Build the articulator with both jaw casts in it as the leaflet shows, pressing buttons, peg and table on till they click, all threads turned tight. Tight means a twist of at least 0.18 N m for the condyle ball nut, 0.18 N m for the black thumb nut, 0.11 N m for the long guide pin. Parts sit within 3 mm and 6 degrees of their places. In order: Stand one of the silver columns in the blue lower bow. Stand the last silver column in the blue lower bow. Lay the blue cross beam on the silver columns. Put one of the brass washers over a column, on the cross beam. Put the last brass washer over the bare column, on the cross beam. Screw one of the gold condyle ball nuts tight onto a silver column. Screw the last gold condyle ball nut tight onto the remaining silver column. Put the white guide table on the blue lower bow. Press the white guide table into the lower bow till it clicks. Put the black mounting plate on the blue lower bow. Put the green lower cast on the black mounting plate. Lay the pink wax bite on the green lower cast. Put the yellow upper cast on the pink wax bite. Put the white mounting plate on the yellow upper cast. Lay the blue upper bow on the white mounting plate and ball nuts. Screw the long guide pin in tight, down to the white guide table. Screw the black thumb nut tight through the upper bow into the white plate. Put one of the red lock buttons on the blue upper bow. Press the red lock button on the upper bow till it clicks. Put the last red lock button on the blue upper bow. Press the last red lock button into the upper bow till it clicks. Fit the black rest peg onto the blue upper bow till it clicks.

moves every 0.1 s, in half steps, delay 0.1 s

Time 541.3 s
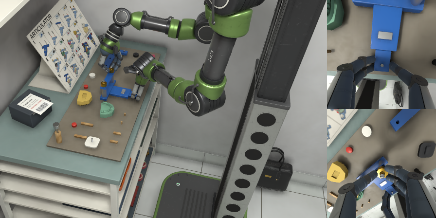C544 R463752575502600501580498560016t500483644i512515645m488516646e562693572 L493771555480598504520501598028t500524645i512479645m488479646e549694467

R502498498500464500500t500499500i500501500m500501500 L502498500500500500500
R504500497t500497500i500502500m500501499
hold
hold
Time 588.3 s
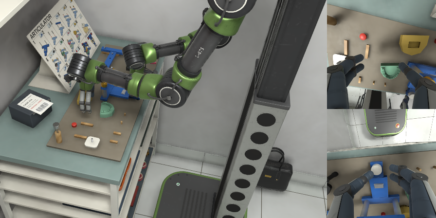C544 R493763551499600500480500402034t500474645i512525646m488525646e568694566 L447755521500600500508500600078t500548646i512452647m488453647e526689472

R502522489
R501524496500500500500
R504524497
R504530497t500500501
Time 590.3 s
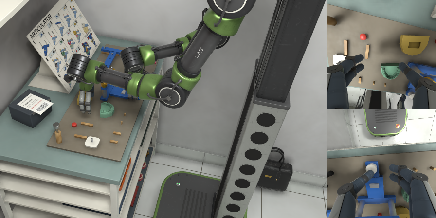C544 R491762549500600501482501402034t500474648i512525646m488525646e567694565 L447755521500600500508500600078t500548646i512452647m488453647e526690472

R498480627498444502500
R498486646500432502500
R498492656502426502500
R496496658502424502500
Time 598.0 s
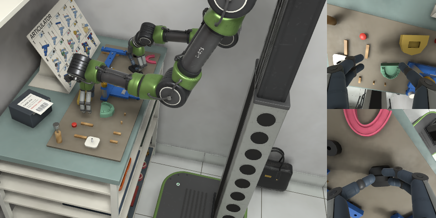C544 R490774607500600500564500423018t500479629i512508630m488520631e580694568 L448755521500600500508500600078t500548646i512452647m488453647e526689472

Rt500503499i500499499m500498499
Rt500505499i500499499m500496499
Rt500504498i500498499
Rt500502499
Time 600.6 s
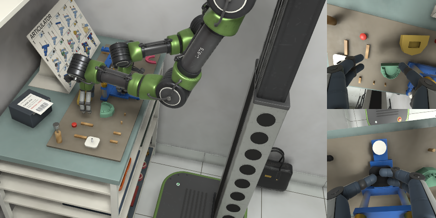C544 R480766558500600501478501402012t500482628i512504629m488519631e558692564 L448755521500600500508500600078t500548646i512452647m488453647e526689472

hold
hold
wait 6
R504504501499496496500
R504508501496494493500
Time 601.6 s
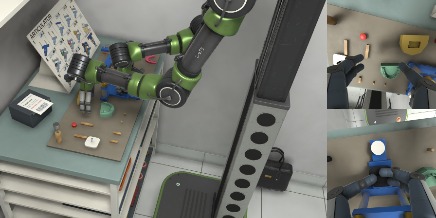C544 R480766558500600500478500402012t500482628i512504629m488519631e558692564 L448755521500600500508500600078t500548646i512452647m488453647e526689472

R504512501496492493500
R502514502
R502516502
R502514500
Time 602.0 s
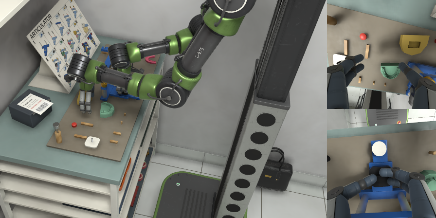C544 R480768558504600499482499402012t500482628i512504629m488519631e556692563 L448755521500600500508500600078t500548646i512452647m488453647e526689472

R502510500
hold
hold
hold
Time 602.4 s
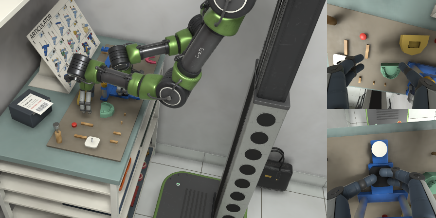C544 R480769558504600499482499402012t500482628i512504629m488519631e556692563 L448755521500600500508500600078t500548646i512452647m488453647e526689472

Rt500502500i500499500m500496498
Rt500501500i500499500m500499499
Rt500499500i500501500m500501500
Rt500497500i500503500m500502500
Rt500496500i500505500m500504500
Rt500495500i500505500m500505500
Ri500510501m500502500
Rt500500501i500513501m500499500
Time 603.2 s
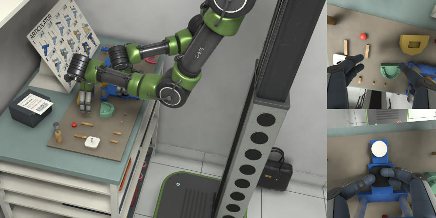C544 R480770558504600499482499402019t500478628i512508629m488522631e556692563 L448755521500600500508500600078t500548646i512452647m488453647e526689472

hold
hold
R502496500 L502496500
R502484500 L502482500
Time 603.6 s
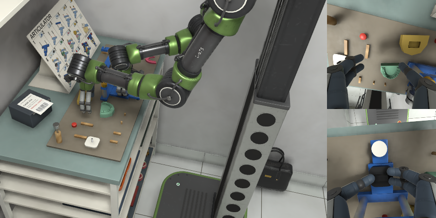C544 R480769558504600499482499402025t500478629i512520630m488521631e556692563 L448755521500600500508500600078t500548646i512452647m488453647e526689472

R505470503500502500500 L507466503
R510462518500506500500 L521452512
R518462539500510500500 L542446524
R530468577502518500500 L563456538500498500500
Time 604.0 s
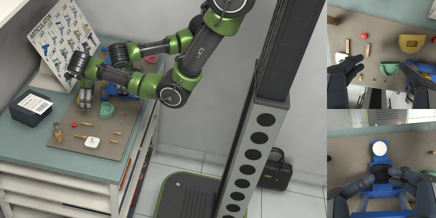C544 R481766558504600498481499402025t500478629i512521630m488521631e557692564 L448751522500600500508500600078t500548646i512452647m488453647e527690472

R541474610502526502500 L575472546
R552482640502536502500 L567496539
R559488653503542504500 L551518528
R560496661502546502500 L530538516
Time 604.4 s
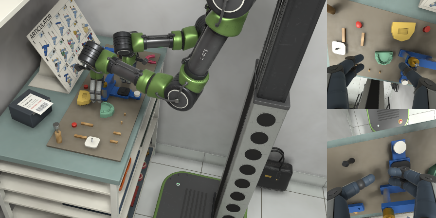C544 R486762573503600499469500405025t500478629i512521630m488521631e563693568 L458746528500600500507500600078t500548646i512452647m488453647e534692471

R563502663502546502500 L514550507
R560508661504544501500 L505554503
R559512653505540503500 L502554500
R553516636505534503500 L502548500
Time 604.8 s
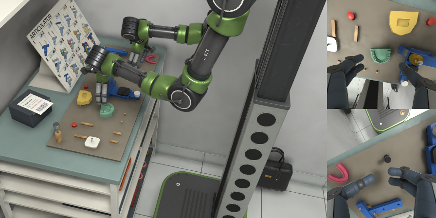C544 R495762599502600498446499416025t500478629i512521630m488521631e569694571 L462753530501600500507500600078t500548646i512452647m488453647e536692471

R544518615502526502500 L502540498
R534516587502518502500 L502526498
R523512561502512500500 L502514498
R515508534
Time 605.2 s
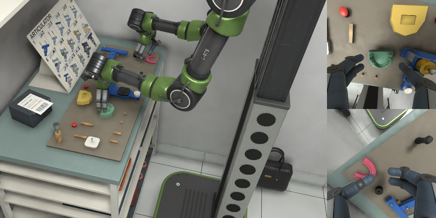C544 R502764619500600499434499425025t500478629i512521630m488521631e569694573 L462760530501600500507500600078t500548646i512452647m488453647e535692471

R508504517
hold
hold
hold
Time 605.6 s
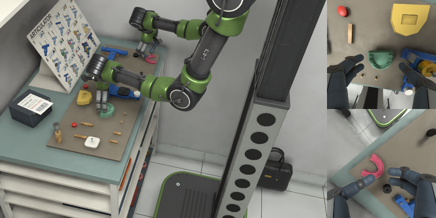C544 R504766623500600499431500427025t500478629i512521630m488521631e568694574 L461761530500600500507500600078t500548646i512452647m488453647e535692471

R493492487502516502500 L502482500
R484486475504534507500 L502464500t500497500i500503500m500504500
R475480460510560529500 L502452500500500502500t500489500i500511500m500512500
R471478451516582550500 L507450503t500489500
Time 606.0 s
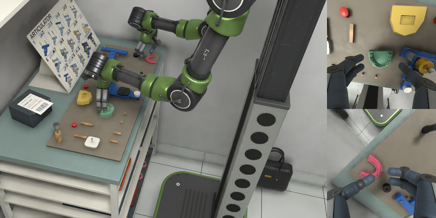C544 R502765621498600501424499435025t500478629i512521630m488521631e567693574 L461758530500600500507500600075t500547646i512454647m488455647e535692471

R470476443511604561500 L526462515501502504500t500489500i500511500m500510500
R467474439499620564500 L549478529502506508500t500493499i500505499m500505499
R463474438479630557500 L582502550503510514500t500497500i500503500m500503500
R461476439461636547500 L604522568504514518500t500493498i500506499m500506499
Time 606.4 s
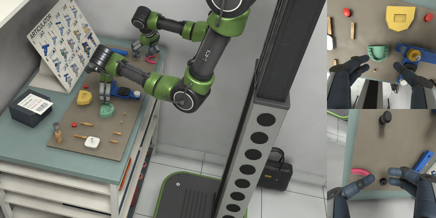C544 R496761613471595515405473483025t500478629i512521630m488521631e574694570 L466752533498600500509500600052t500534645i512465647m488466646e538692470

R457478440448636535500 L621536579504514522500t500500501i500502500m500501500
R457478440439636523500 L623540581505516523500t500501500
R452478438439632502500 L616536574504514522500
R450480439441624482500 L601530565504512518500
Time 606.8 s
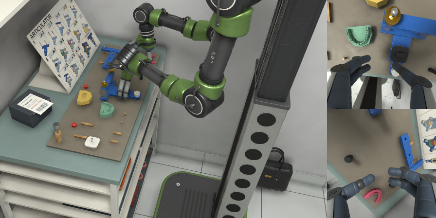C544 R489758603464592516428462558025t500478629i512521630m488521631e575694570 L483757546486599503517500599048t500533646i512468646m488468646e548694466

R451482443448608464500 L578520549
R457486450458590456500 L556512533503504505500
R465490460471566459500 L532506518
R475494468483544467500 L516502509502502502500
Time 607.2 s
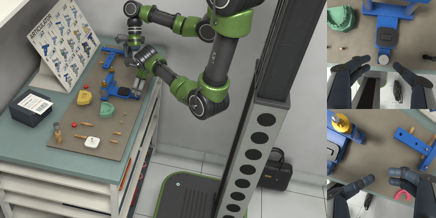C544 R482756594488599505471492595025t500478629i512521630m488521631e565693574 L495761554480598504521500598049t500534645i512468646m488468646e551694464

R488496480490524480500
R496496489496512489500 L504498499
hold
hold
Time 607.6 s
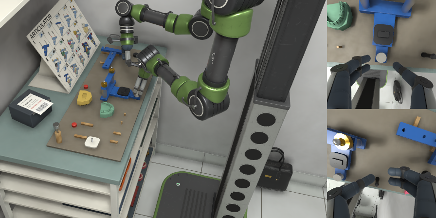C544 R480755591500600500485500599025t500478629i512521630m488521631e557692577 L496761554479598505522499598049t500534645i512468646m488468646e552694463

hold
hold
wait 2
R491488488500508500500 L496512499
R480476473500518500500 L490526500498500500500
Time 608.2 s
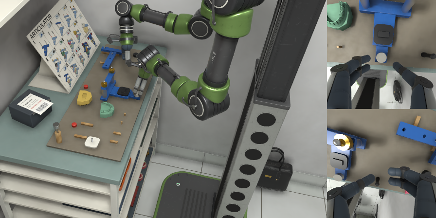C544 R480755591501600500485500599025t500478629i512521630m488521631e557692577 L496761554480598505522499598049t500534645i512468646m488468646e552694463

R459462451500536502500 L488542500
R443452434500550502500 L490548500
R435452424498556502500 L496542499
R439458425498554502500 L498532498500502500500t500496500i500504500m500504500
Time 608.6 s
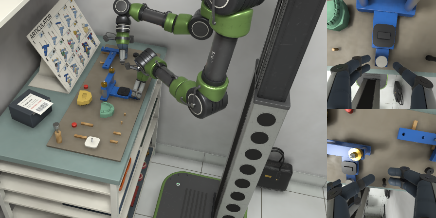C544 R474751585501600500500500600025t500478629i512521630m488521631e556692576 L494766555479598504522500598049t500534645i512468646m488468646e550694465

R450470439498542502500 Lt500495500i500505500
R464482454498528502500 L502508500t500495500m500505500
R480490473 Lt500495500i500505500m500504500
R491496486 Lt500495500i500505500m500504500
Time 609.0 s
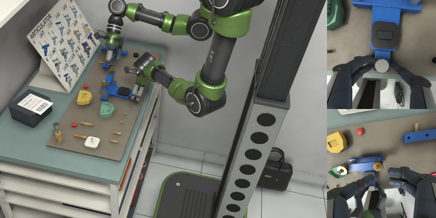C544 R465745575500600500525500597025t500478629i512521630m488521631e555691574 L494771555480598504522500597042t500530645i512471647m488471646e550694467

R499498494500502500500 L502500500t500495500i500505500m500504500
Lt500495500i500505500m500504500
Lt500495500i500505500m500504500
Lt500501500i500499500m500504500
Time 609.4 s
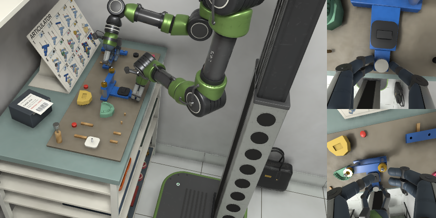C544 R464745574500600500528500596025t500478629i512521630m488521631e554691574 L494771555480598504522500597031t500525646i512476647m488476646e550694467

Lt500495498i500504498m500503499
Lt500484494i500512496m500510497
Lt500475489i500520493m500517494
Lt500474488i500521493m500519493
R502498500 Lt500475489
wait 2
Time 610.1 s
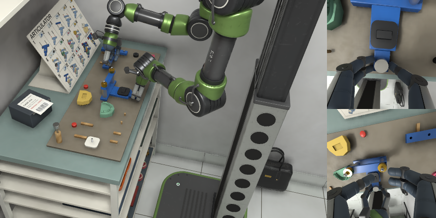C544 R464745574500600500528500596025t500478629i512521630m488521631e554691574 L494771555480598504522501597028t500522644i512477646m488477646e549694467

hold
Rt500498503i500502503m500502502
Rt500486511i500513511m500513510
Rt500467517i500532517m500532517
Rt500455514i500541514m500541514
Rt500462506i500536506m500536506
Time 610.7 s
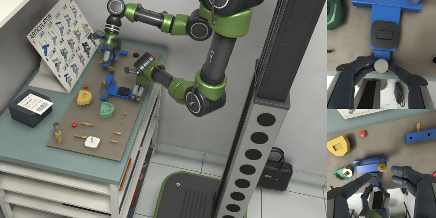C544 R464745574500600500528500596052t500465640i512534642m488534641e554691574 L494771555480598504522501597028t500522644i512477646m488477646e549694467

hold
Rt500491498
Rt500496499i500507499m500507499
Rt500498499i500505499m500505499
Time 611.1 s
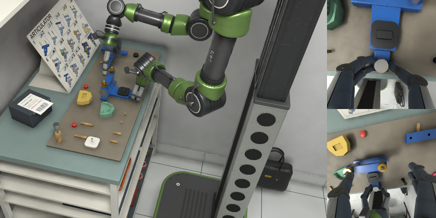C544 R464745574500600500528500596125t500427646i512569648m488569648e554691574 L494771555480598504522501597028t500522644i512477646m488477646e549694467

Rt500507499i500493499m500493499
Rt500512500i500489500m500489500
Ri500490499m500489499
Rt500511499i500490499m500490499
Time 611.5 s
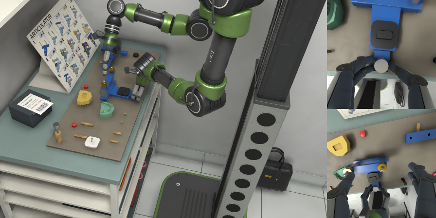C544 R464745574500600500528500596116t500432646i512565647m488565647e554691574 L494771555480598504522501597028t500522644i512477646m488477646e549694467

Rt500511499i500490499m500489499
Rt500505500i500501500m500499500
Rt500504501i500496501m500495501
Rt500504500i500496500m500497500
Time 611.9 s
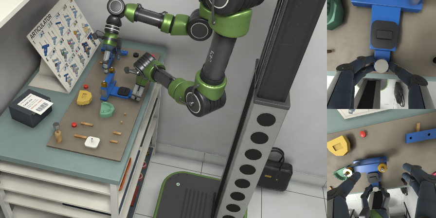C544 R464745574500600500528500596093t500444645i512555647m488554646e554691574 L494771555480598504522501597028t500522644i512477646m488477646e549694467

Rt500504500i500496500m500496500
Rt500507500i500496500m500495500
Rt500501500i500498500m500499500
Rt500503500i500497500m500497500
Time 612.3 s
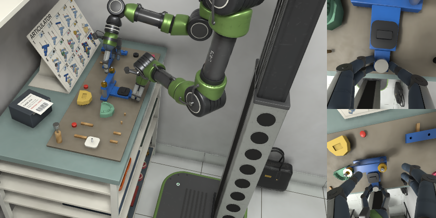C544 R464745574500600500528500596086t500449646i512553647m488551647e554691574 L494771555480598504522501597028t500522644i512477646m488477646e549694467

Rt500502500m500497500
Rt500511500i500490500m500489500
Rt500511500i500489500m500488500
Rt500511500i500489500m500488500
Rt500512500i500488500m500488500
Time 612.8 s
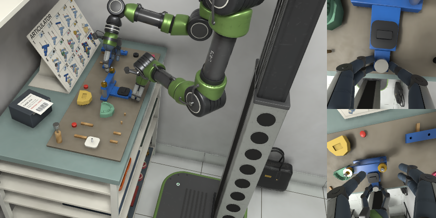C544 R464745574500600500528500596068t500458646i512544647m488542647e554691574 L494771555480598504522501597028t500522644i512477646m488477646e549694467

Rt500505500i500488500m500495500
Rt500505500i500495500m500495500
Rt500503500i500495500m500496500 Lt500476491m500520493
Rt500505499i500498499
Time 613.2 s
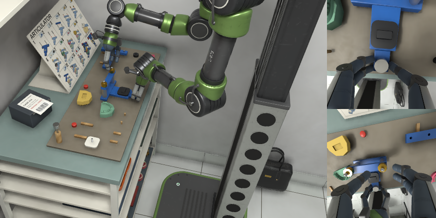C544 R464745574500600500528500596048t500467646i512532647m488533647e554691574 L494771555480598504522501597028t500522644i512477646m488477646e549694467

Rt500502500i500497500
R502506500t500506500i500495500m500495500
R502518500500502500500i500495500m500495500
R502530500t500505500i500495500m500495500
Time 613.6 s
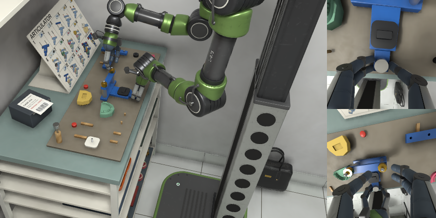C544 R464745574500600500528500596041t500471646i512529647m488529647e554691574 L494771555480598504522501597028t500522645i512477646m488477646e550694467

R502536500t500503499i500498499m500498499
R502534500t500506498i500495499m500495499
R502528500t500501500i500498500m500498500
R502520500t500499501
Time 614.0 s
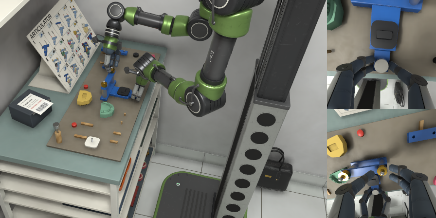C544 R464750574500600500529500596030t500477645i512524646m488524646e554691574 L494771555480598504522501597028t500522645i512477646m488477646e550694467

hold
hold
hold
Rt500506500i500495500m500495500
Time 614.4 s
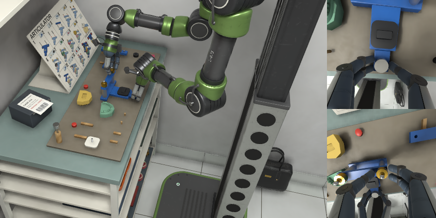C544 R464753574500600500529500596030t500476646i512523646m488523647e554691574 L494771555480598504522501597028t500522645i512477646m488477646e550694467

hold
Rt500506500i500495500m500495500
Rt500504500i500495500m500495500
Rt500503499i500499500m500499500
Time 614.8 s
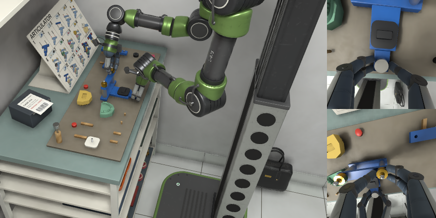C544 R464753574500600500529500596020t500481646i512518646m488518647e554691574 L494771555480598504522501597028t500522645i512477646m488477646e550694467

Rt500506498i500498499m500497499
Rt500509496i500496498m500494497
Rt500509496i500495498m500493497
Rt500510496i500494498m500492497
Rt500509497
Rt500507498i500496499m500494498
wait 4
R502496498
hold
hold
R502496498500508500500t500513495i500491497m500489496
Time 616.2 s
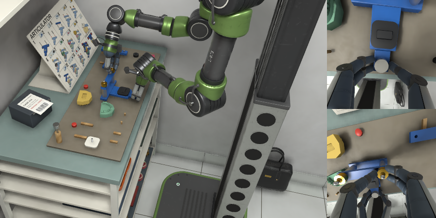C544 R464753574500600500529500596016t500484645i512516646m488517646e554691574 L494771555480598504523501597028t500522645i512478646m488477646e550694467

R502496498500518500500t500520491i500485495m500483494
R502496498500524502500t500522489i500484493m500481492
R502496498500528502500t500522489i500484493
R502496498500528500500t500524487i500482492m500479491
